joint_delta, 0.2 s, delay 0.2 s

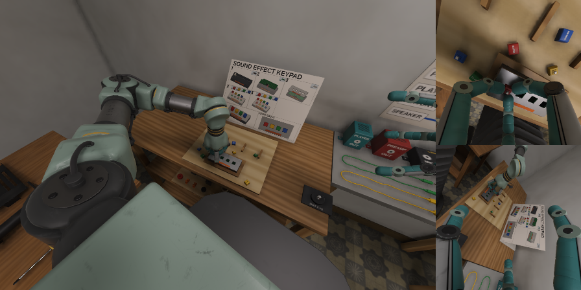R joints 69 46 -39 106 141 -89 62, 479 -107 341, 6 87 -49, 90 16 40, 142, tips 0 -82 147, 71 41 147, -71 41 147. L joints 78 61 -94 123 -133 97 12, 397 289 34, 1 0 -100, 93 -36 1, 14, tips 0 15 132, 14 -7 132, -12 -7 132. Torso joints 299. Base. Camera 87 47 570, 51 39 -76, 60 -80 0

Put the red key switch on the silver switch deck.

L497499499498498497501499t500501500i501500500m499500500 B500500500
